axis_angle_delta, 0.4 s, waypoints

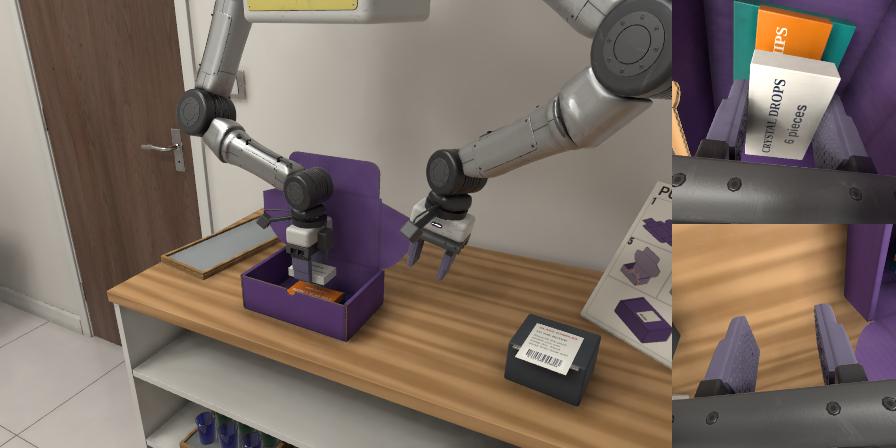R -36 -251 174, -5 20 -98, -21 96 21, 45. L -73 4 90, 0 0 -100, 98 21 0, 49. Base. Camera -735 -672 581, 68 62 -38, 67 -74 -1

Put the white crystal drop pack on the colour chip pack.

right position: 0.0 0.0 0.0; rotation: 0.94 0.33 -0.04 0.1
left position: 0.1 -0.1 -3.9; rotation: -0.88 -0.47 -0.08 0.5; gripper: 6.6
base: 0.0 0.0 0.0
